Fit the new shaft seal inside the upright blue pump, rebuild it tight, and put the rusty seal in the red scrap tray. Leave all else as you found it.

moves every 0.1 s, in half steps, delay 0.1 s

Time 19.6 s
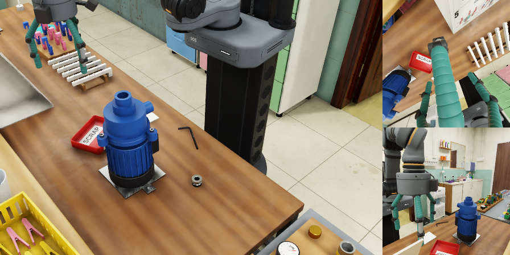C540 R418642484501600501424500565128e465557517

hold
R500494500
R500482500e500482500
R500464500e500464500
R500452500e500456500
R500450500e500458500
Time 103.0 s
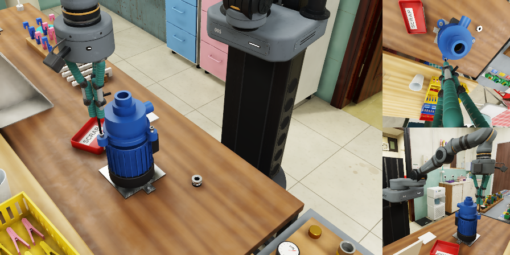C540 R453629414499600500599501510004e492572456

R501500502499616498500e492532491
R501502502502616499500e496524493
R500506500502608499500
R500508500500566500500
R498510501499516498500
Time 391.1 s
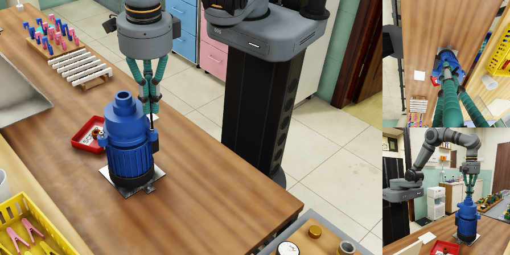C540 R480630420500600500508500400004e505543472

R502508499501614497500
R502508499501620497500
R503508501501620497500
R503508501501618497500
R503508501502618496500
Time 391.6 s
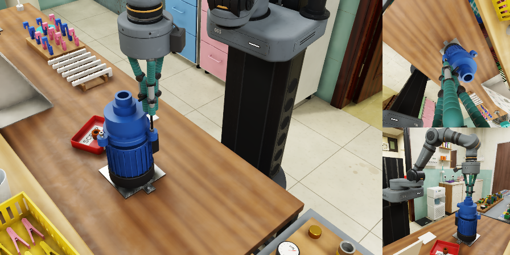C540 R480630420500600499416499445004e508543471

R503508501502618496500e517508485
R502508499501618497500e518508487
R504508500502620499500
R503508498503618498500
R502508499501618497500
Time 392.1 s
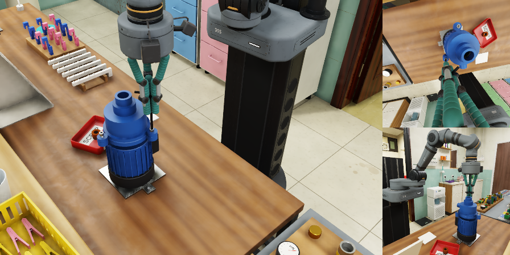C540 R480630420499600499414500551004e511544468

R502508499501620497500
R503508501501618497500
R502508499501618497500
R503508501501620497500
R503508501501620497500
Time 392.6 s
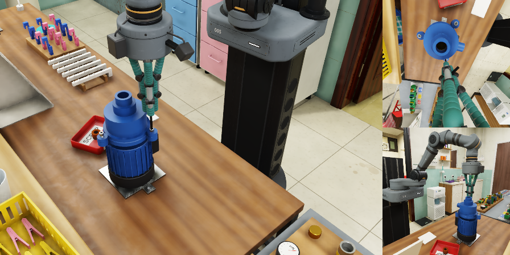C540 R479630419500600500508500600004e513546467

R503508501501620497500
R502506499501618497500
R502506499502618499500
R502506499502618499500
R502506499500618500500
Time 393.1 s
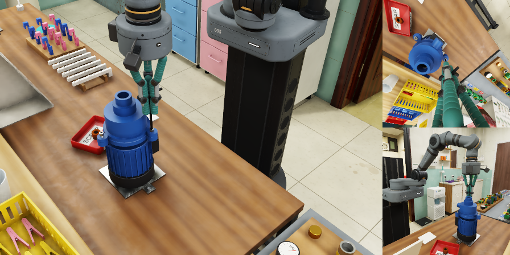C540 R479630420500600500593500537004e515548466

R501506502499620498500
R501506502499618498500
R502506499501620497500e509518495
R502506499503612498500
R503506501502570499500
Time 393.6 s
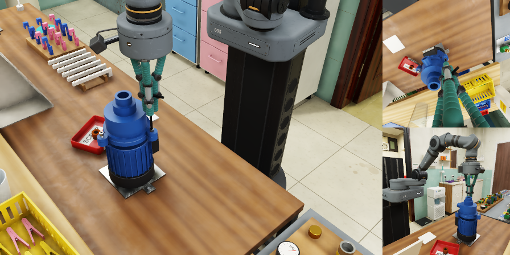C540 R479630420501600499575499434004e517552465

R501502502500526500500
hold
hold
R500494500502502499500
R502488499502496499500
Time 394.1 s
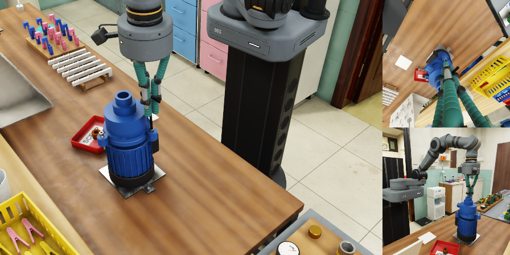C540 R480631420500600500559500419004e517552465

R500490500500456500500
R500496500498412501500
R500500500500394500500
R499500498500390500500
R499500498498388501500
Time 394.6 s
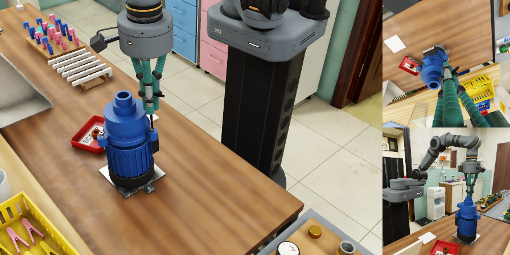C540 R480629420500600500596500472004e516549466

R500500500498392501500
R500498500500390500500
R501498497500390500500
R502502499500390500500
R500500500500392500500
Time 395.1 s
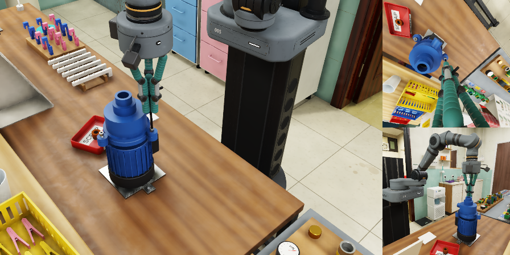C540 R480629419500600500572500570004e514546467

R500500500498390501500
R502500499498388501500
R502500499500390500500e497498502
R501500502500390500500
R501502502500390500500
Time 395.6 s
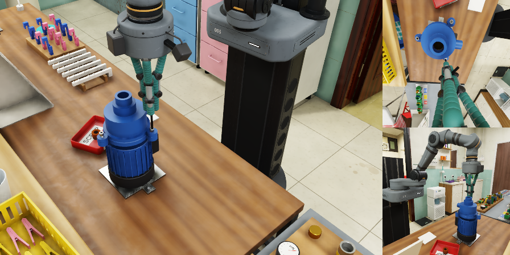C540 R480629419500600500475500597004e512545468

R500504500500398500500
R500508500500438500500
R500508500500484500500
R500508500500542500500
R499508498502590499500
